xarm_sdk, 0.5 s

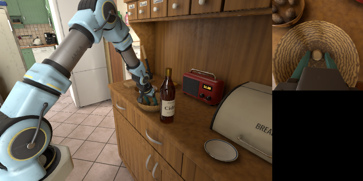R 784 -345 21, 48 -16 -86, -32 -95 0, 44. Camera -47 -488 476, 88 26 -40, 26 -96 -5
arm.set_servo_cartesian([783.6, -345.2, 20.6, -180.0, -30.6, -18.6])
arm.set_gripper_position(463)

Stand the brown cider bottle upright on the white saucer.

arm.set_servo_cartesian([781.5, -346.8, 73.3, -180.0, -30.1, -20.4])
